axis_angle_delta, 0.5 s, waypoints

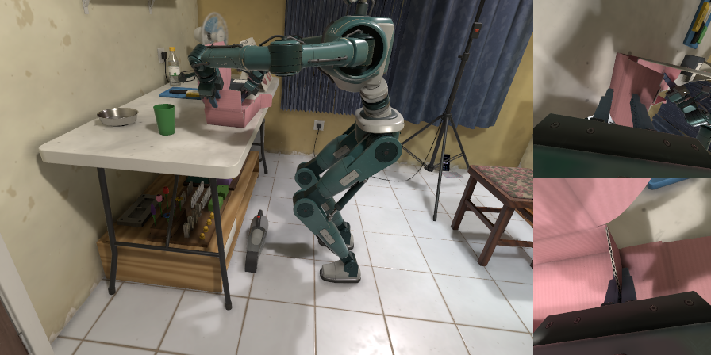R 513 -151 760, 52 -1 -86, -2 -100 0, 2. L 529 195 858, -3 -62 -78, -4 -78 62, 31. Base. Camera 202 1324 1153, 10 -88 -47, -99 -13 4

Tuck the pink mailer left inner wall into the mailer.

right position: 0.0 0.0 -1.1; rotation: 0.80 -0.50 0.32 0.4; gripper: 0.0
left position: -0.3 -5.4 -2.2; rotation: 1.00 0.01 0.01 0.5; gripper: 6.2
base: 0.0 0.0 0.0
